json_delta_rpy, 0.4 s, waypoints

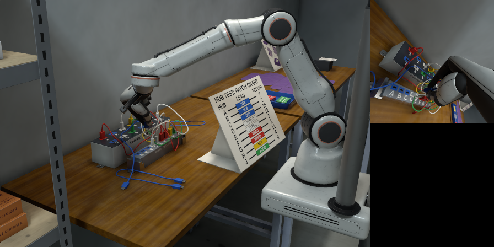R 658 156 1037, -5 -51 -86, 96 -25 10, 0, tips 17 49 176, 24 74 177, 9 64 89, -15 60 80, -31 60 72. Base. Camera -199 1270 1560, 49 -80 -36, -85 -52 1

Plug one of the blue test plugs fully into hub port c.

{"arm": {"position": {"x": -0.6, "y": -2.8, "z": -56.5}, "rotation": {"roll": -5.6, "pitch": 0.2, "yaw": 0.0}, "thumb": {"thumb_x": 5.1, "thumb_y": 19.4, "thumb_z": -5.9}, "index": {"index_x": 2.1, "index_y": -13.5, "index_z": -5.3}, "middle": {"middle_x": -0.1, "middle_y": -0.8, "middle_z": 0.6}, "ring": {"ring_x": -0.2, "ring_y": -0.3, "ring_z": 0.2}, "little": {"little_x": 0.8, "little_y": -0.4, "little_z": 0.3}}, "base": {"forward": -0.1, "left": 0.1, "turn_left": 0.0}}
